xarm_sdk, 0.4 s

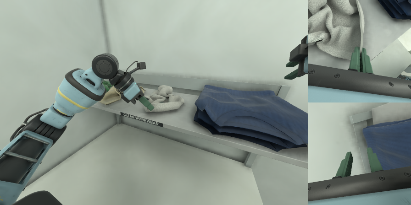R 681 -205 1399, 84 -2 -54, -54 1 -84, 35. L 490 228 1258, 44 -48 -76, -75 -66 -1, 3. Base. Head 26 23. Camera 138 40 1444, 83 40 -39, 44 -90 0
right.set_servo_cartesian([680.7, -205.2, 1399.3, -122.7, 0.0, -91.3])
right.set_gripper_position(270)
left.set_servo_cartesian([490.1, 227.7, 1258.2, -179.0, -40.9, -49.3])
left.set_gripper_position(23)
base.move(0.0, 0.0, 0.0)
head.move(25.8, 23.0)

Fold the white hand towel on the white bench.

right.set_servo_cartesian([680.5, -205.1, 1399.3, -122.7, 0.0, -91.3])
left.set_servo_cartesian([494.0, 225.4, 1295.4, -177.1, -41.2, -49.6])
left.set_gripper_position(0)
base.move(0.0, -0.2, 0.0)
head.move(25.7, 23.0)
